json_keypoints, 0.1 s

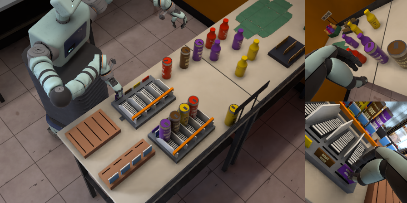R 455 -112 67, 1 0 -100, 95 -30 1, 0, tips 13 34 104, 18 46 105, 4 44 103. L 551 342 213, 0 0 -100, -83 -56 0, 23, tips 13 -22 104, 20 -57 105, 5 -57 105. Base. Camera 1129 -915 1511, -29 49 -82, 86 51 0
{"right": {"points": [454.1, -112.4, 187.2, 445.5, -109.2, 67.1, 464.6, -115.2, 67.3], "thumb": [12.6, 33.7, 104.1], "index": [18.2, 46.0, 104.8], "middle": [4.0, 44.0, 102.9]}, "left": {"points": [550.6, 341.9, 332.9, 533.3, 330.0, 212.9, 568.8, 353.9, 213.0], "thumb": [12.6, -21.7, 104.4], "index": [20.3, -57.2, 105.3], "middle": [5.3, -57.0, 105.5]}, "base": [0.0, 0.0, 0.000]}

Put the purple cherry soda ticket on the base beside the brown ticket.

{"right": {"points": [454.0, -112.9, 187.3, 445.4, -109.2, 67.2, 464.7, -115.2, 67.4], "thumb": [12.5, 46.6, 98.9], "index": [18.0, 40.6, 103.2], "middle": [4.1, 37.9, 99.7]}, "left": {"points": [550.5, 341.7, 333.1, 533.3, 329.9, 213.0, 568.7, 353.7, 213.2], "thumb": [12.2, -20.9, 103.9], "index": [20.3, -57.1, 105.3], "middle": [4.6, -57.3, 105.2]}}
